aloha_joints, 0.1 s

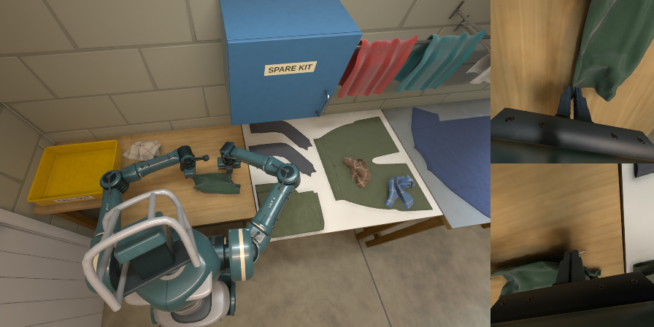R joints 103 40 -112 98 -82 75 -126, 479 -189 41, 0 1 -100, 1 -100 -1, 2. L joints 85 12 -88 83 84 -91 -18, 473 1 42, 0 1 -100, -100 -1 0, 7. Torso joints 322. Base. Camera -56 -201 1080, 49 -6 -87, -9 -100 2
[1.477, 0.216, -1.531, 1.457, 1.472, -1.591, -0.318, 0.06, 1.790, 0.702, -1.956, 1.705, -1.431, 1.306, -2.201, 0.02, 0.322, 0.000, 0.000, 0.000]

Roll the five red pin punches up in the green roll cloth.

[1.507, 0.224, -1.501, 1.545, 1.503, -1.637, -0.241, 0.07, 1.848, 0.767, -1.940, 1.819, -1.415, 1.352, -2.156, 0.01, 0.322, 0.000, 0.000, 0.000]
